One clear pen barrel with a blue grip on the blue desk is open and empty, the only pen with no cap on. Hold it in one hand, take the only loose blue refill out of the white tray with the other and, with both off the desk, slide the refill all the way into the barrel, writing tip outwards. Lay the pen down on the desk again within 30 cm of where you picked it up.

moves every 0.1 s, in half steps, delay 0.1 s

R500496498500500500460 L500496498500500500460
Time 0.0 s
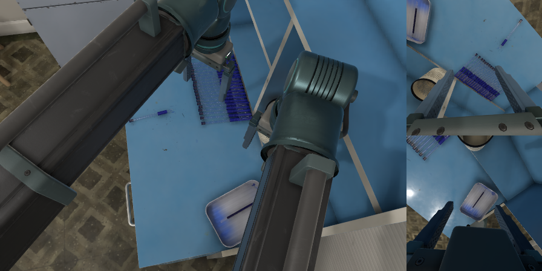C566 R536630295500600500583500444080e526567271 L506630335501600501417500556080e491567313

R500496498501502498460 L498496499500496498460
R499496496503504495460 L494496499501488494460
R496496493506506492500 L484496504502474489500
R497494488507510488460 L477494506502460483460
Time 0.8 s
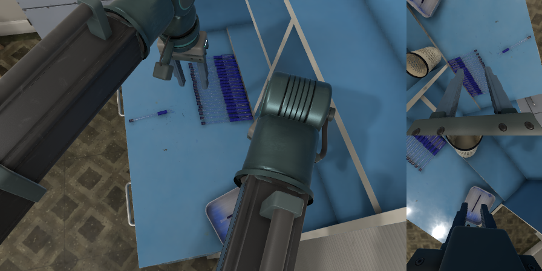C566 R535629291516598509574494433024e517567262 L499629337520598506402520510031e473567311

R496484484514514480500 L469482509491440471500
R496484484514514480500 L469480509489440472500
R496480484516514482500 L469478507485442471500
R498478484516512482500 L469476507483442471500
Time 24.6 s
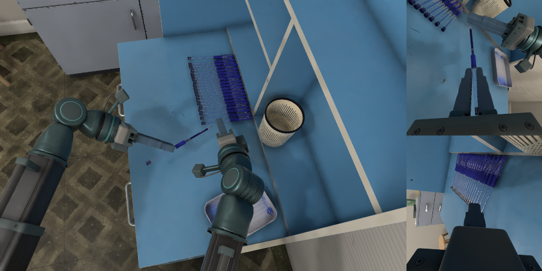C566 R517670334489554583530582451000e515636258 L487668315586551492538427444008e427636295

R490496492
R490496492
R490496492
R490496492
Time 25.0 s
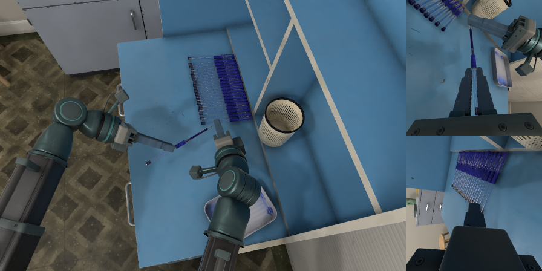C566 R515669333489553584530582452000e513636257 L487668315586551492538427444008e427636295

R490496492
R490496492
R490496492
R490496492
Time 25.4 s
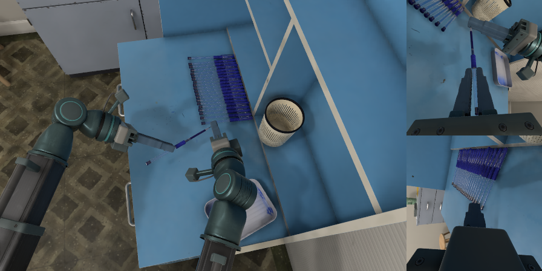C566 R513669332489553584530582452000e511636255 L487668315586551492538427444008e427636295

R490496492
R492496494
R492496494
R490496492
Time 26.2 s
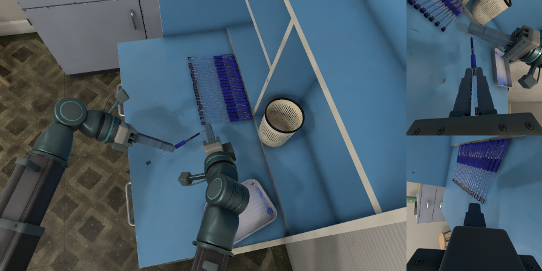C566 R509669329489553584530582452000e508636253 L487668315586551492538427444008e427636295

R490496492
R490496492
R490496492
R490496492
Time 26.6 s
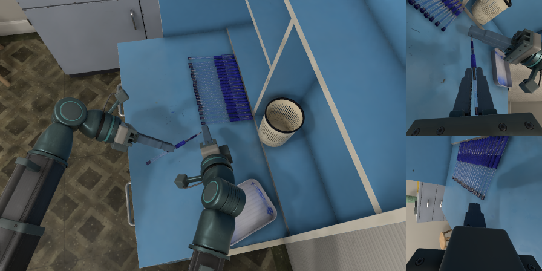C566 R507669328489553584530582452000e506636251 L487668315586551492538427444008e427636295

R490496492
R490496492
R492496492
R492496492
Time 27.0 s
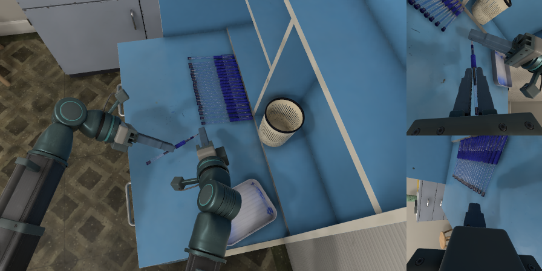C566 R505669327489553584530582452000e504636250 L487668315586551492538427444008e427636295

R490496494
R490496494
R492496492
R492496492
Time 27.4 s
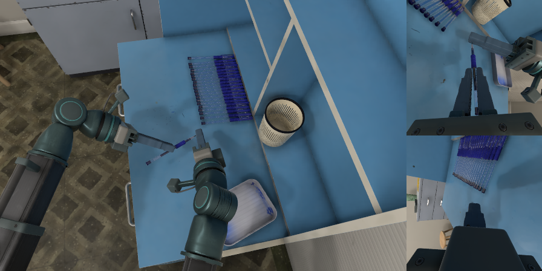C566 R503669325489553584530582452000e503636249 L487668315586551492538427444008e427636295

hold
R495496497
R495496495
R495496495
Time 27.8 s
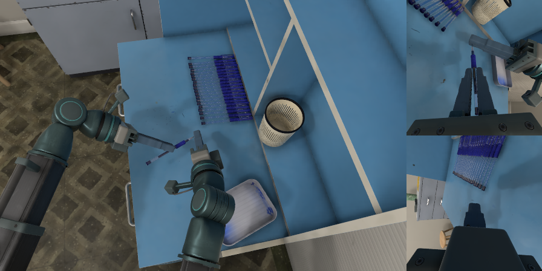C566 R502669325489553584530582452000e502636248 L487668315586551492538427444008e427636295

R495496495
R495496495
R500496498500500500500 L500496498
hold
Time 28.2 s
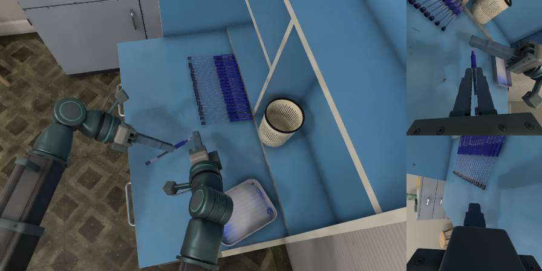C566 R502669324489553584530582452000e501636247 L486668315586551492538427444008e427636294

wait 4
R502496500
R512496507 L500498500504500499500
R524498515 L498498507508502500500
R529498518 L492496527520506497500
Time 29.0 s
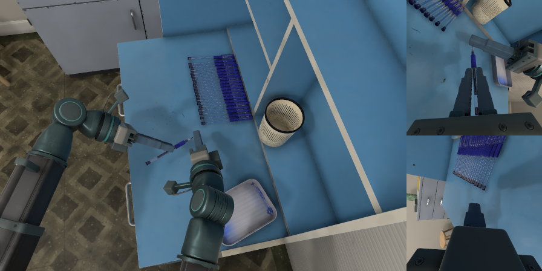C566 R503669326489553584530582452000e504636249 L486668315586551493538428442008e427636294

R526496514 L483496549532512496500
R516496508 L477498567528516497500
L474500578521520501500
L473508583517520504500
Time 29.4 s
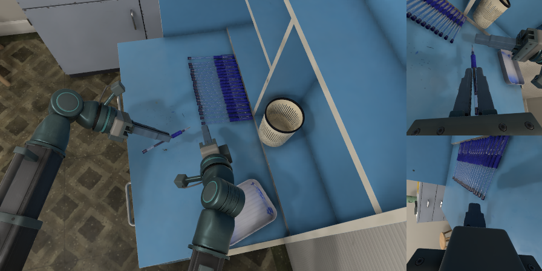C566 R508669328489553584530582452000e507636252 L483668326586551494531439427008e423636307

L473518583521520509500
L472528581524518515500
L475536574527516520500
L484544545531510526500
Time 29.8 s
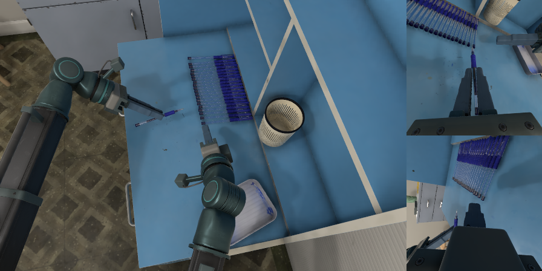C566 R508669328489553584530582452000e507636252 L477673344580559491524454415008e422636326

R501496498 L495546515534502529500
L500534498535498525500
L499518496533498517500
L500506498527500510500
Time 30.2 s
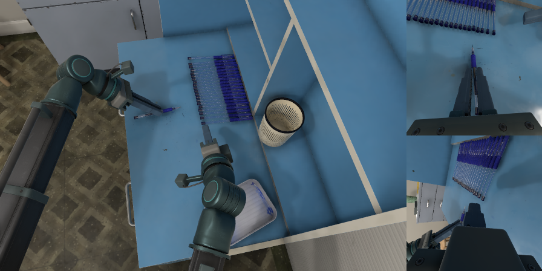C566 R508669328489553584530582452000e507636252 L475682348568573505528480406008e428636318

L500500498522500507500
L500498498518500506500
L501498498514500505500
L501498498509500504500
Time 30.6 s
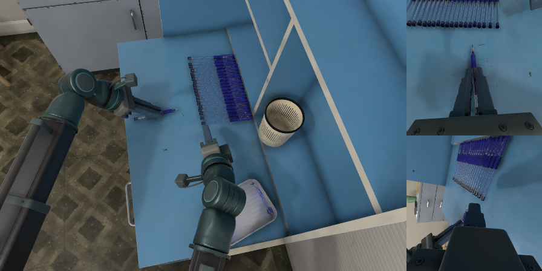C566 R508669328489553584530582452000e507636252 L475682348565574516529496404008e429636312

hold
L500496498502500501500
hold
hold
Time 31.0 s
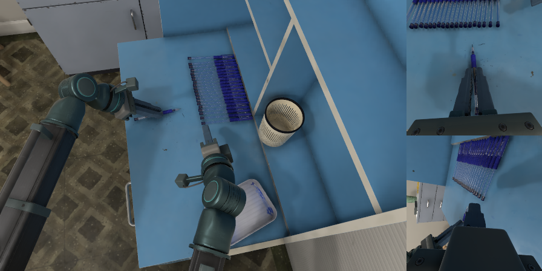C566 R508669328489553584530582452000e507636252 L475683348564574519529500404008e429636311

L500496500500500500500
hold
L501496498500500500522
L501496498
hold
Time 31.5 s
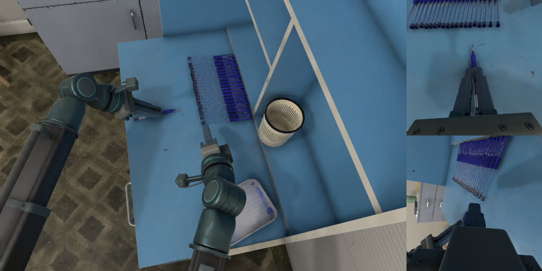C566 R508669328489553584530582452000e507636252 L475683348564574519529500404008e429636311

hold
L500496498
hold
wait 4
L500492498499498496500
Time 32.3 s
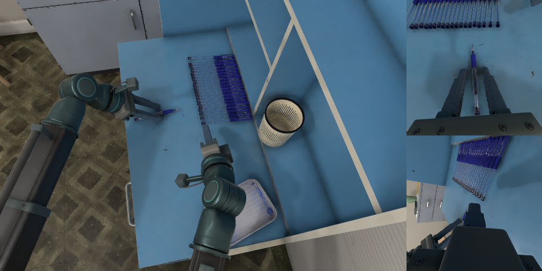C566 R508669328489553584530582452000e507636252 L475683348564574519529500404030e429636311

L500484498500496492500
L499470496500494482500
L500452490499490469500
L497438480497488464500
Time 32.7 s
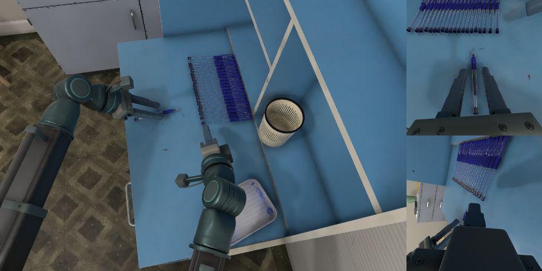C566 R508669328489553584530582452000e507636252 L475677347572566521533495406030e425636308

R500496498 L494432468497490460500
L494434465496492464500
L494442466497492470500
L495454472498494476500
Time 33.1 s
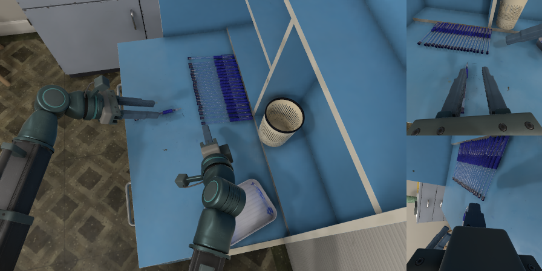C566 R508669328489553584530582452000e507636252 L474665341585547526537484408030e417636299

L497466480498498484500
L497480488500500490500
hold
hold
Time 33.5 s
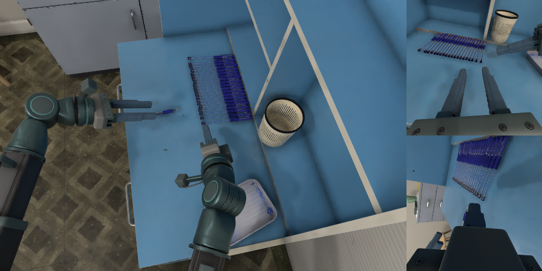C566 R508669328489553584530582452000e507636252 L473661338588540526536480409030e415636296

L501496498500500500500
hold
hold
hold
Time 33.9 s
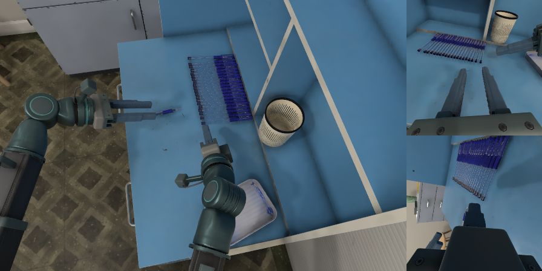C566 R508669328489553584530582452000e507636252 L473661338588540526536480409030e415636296

hold
hold
hold
hold
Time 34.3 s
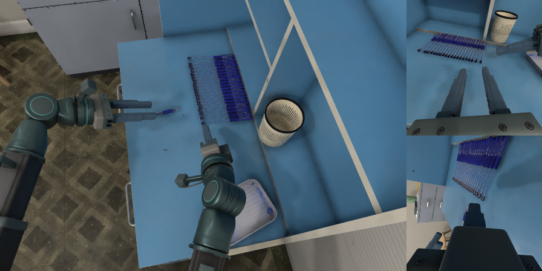C566 R508669328489553584530582452000e507636252 L474661338588540526536480409030e415636296

done
